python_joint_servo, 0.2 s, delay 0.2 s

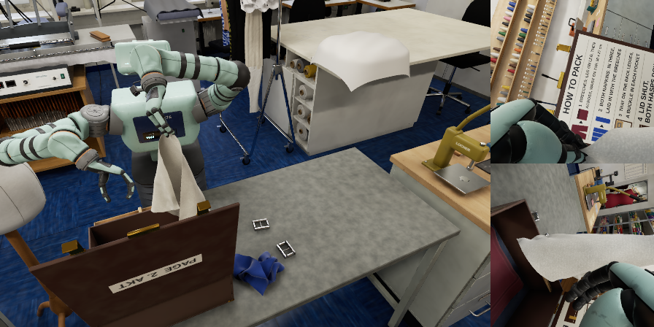R joints 84 72 -47 111 116 -69 -19, 525 -137 328, 54 2 -84, 2 100 4, 42, tips 13 12 104, 18 66 105, 4 67 105. L joints 132 43 -70 84 112 -119 83, 530 34 515, 32 35 -88, -93 30 -22, 0, tips 11 -41 104, 19 -42 105, 3 -41 105. Torso joints 223. Base. Camera 1250 46 935, -77 20 -61, 27 96 -2
right.servo_j([1.461, 1.250, -0.815, 1.930, 2.030, -1.201, -0.336])
right.gripper.move(0.042)
right.move_thumb(0.013, 0.012, 0.104)
right.move_index(0.018, 0.066, 0.105)
right.move_middle(0.004, 0.067, 0.105)
left.servo_j([2.307, 0.743, -1.217, 1.463, 1.948, -2.079, 1.449])
left.gripper.move(0.000)
left.move_thumb(0.011, -0.041, 0.104)
left.move_index(0.019, -0.042, 0.105)
left.move_middle(0.003, -0.041, 0.105)
torso.move(0.223)
base.move(0.000, 0.000, 0.000)

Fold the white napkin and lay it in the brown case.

right.servo_j([1.552, 1.249, -0.895, 1.857, 2.112, -1.293, -0.082])
left.move_thumb(0.018, -0.075, 0.082)
left.move_index(0.014, -0.015, 0.090)
left.move_middle(0.004, -0.029, 0.097)
